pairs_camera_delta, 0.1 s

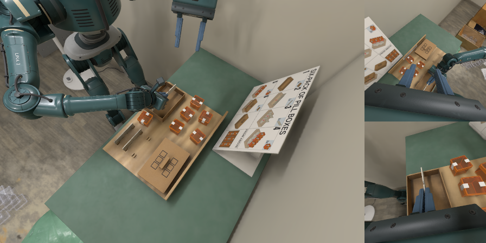R -78 -114 790, 38 -22 90, 81 56 -21, 2. L 15 -218 512, -17 90 41, -98 -19 1, 48. Camera 739, 8 -43 -90

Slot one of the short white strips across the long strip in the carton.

R: position x=+0 y=+1 z=+5 rotation rx=+1.3 ry=+0.8 rz=-0.3 grip=-2 | L: position x=+0 y=+0 z=+0
